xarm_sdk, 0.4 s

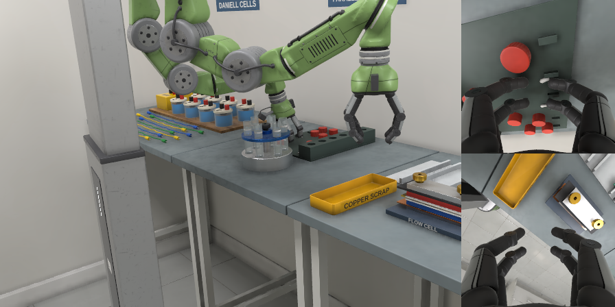R 338 -527 205, 0 0 -100, 79 -61 0, 42, tips 19 -28 146, 18 29 146, -18 29 147, -18 -29 147. L 525 163 11, 26 -1 -97, 4 100 0, 27, tips 18 21 131, 18 -22 131, -18 -21 131, -18 21 131. Base. Camera -345 -1391 508, 36 89 -29, 91 -40 -8
right.set_servo_cartesian([338.1, -527.2, 205.4, -179.8, 0.1, 52.6])
right.set_gripper_position(283)
right.move_thumb(18.9, -28.4, 146.2)
right.move_index(18.4, 29.5, 146.4)
right.move_middle(-18.4, 29.4, 146.8)
right.move_ring(-18.4, -29.3, 146.6)
left.set_servo_cartesian([525.1, 163.1, 11.2, -179.8, 15.1, 178.0])
left.set_gripper_position(185)
left.move_thumb(18.1, 21.4, 131.1)
left.move_index(18.4, -22.0, 131.1)
left.move_middle(-18.4, -21.2, 130.6)
left.move_ring(-18.4, 21.3, 130.5)
base.move(0.0, 0.0, 0.0)

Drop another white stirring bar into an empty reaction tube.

right.set_servo_cartesian([338.0, -527.2, 205.4, -179.8, 0.1, 52.5])
right.set_gripper_position(284)
right.move_thumb(18.9, -27.7, 146.1)
right.move_index(18.4, 29.5, 146.6)
right.move_middle(-18.4, 29.7, 147.0)
right.move_ring(-18.4, -29.0, 146.5)
left.set_servo_cartesian([524.9, 164.2, 10.5, -179.8, 15.1, 176.8])
left.set_gripper_position(169)
left.move_thumb(18.1, 19.4, 131.1)
left.move_index(18.4, -19.9, 131.0)
left.move_middle(-18.4, -19.1, 130.7)
left.move_ring(-18.4, 19.2, 130.6)
base.move(0.1, -0.2, 0.0)
